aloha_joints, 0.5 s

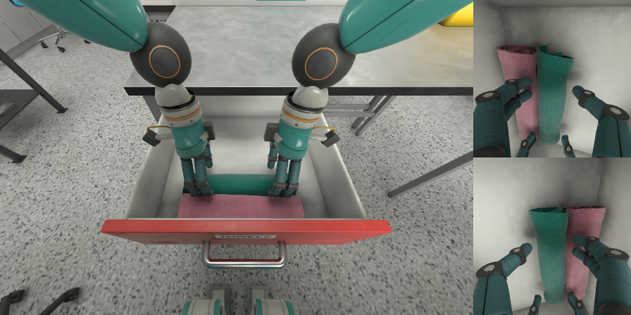R joints 88 32 -119 90 103 -40 -114, 352 -85 695, -21 10 -97, -98 -1 21, 63, tips 0 -41 146, 12 40 147, -12 40 147. L joints 89 30 -119 89 105 -40 -114, 353 68 696, -22 -12 -97, 98 0 -22, 64, tips 0 41 145, 12 -40 147, -12 -40 147. Torso joints 483. Base. Head 0 56. Camera 179 0 1027, 56 0 -83, 0 -100 0
[1.548, 0.525, -2.071, 1.548, 1.836, -0.696, -1.998, 0.51, 0.000, 0.041, 0.145, 0.012, -0.040, 0.147, -0.012, -0.040, 0.147, 1.543, 0.558, -2.077, 1.577, 1.794, -0.700, -1.989, 0.50, 0.000, -0.041, 0.146, 0.012, 0.040, 0.147, -0.012, 0.040, 0.147, 0.483, 0.000, 0.000, 0.000, 0.001, 0.978]

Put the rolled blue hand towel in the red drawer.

[1.649, 0.568, -2.098, 1.677, 1.742, -0.658, -1.859, 0.51, 0.000, 0.041, 0.145, 0.012, -0.040, 0.147, -0.012, -0.040, 0.146, 1.656, 0.593, -2.125, 1.702, 1.716, -0.645, -1.854, 0.50, 0.000, -0.041, 0.145, 0.012, 0.040, 0.147, -0.012, 0.040, 0.146, 0.483, 0.000, 0.000, 0.000, 0.002, 0.977]
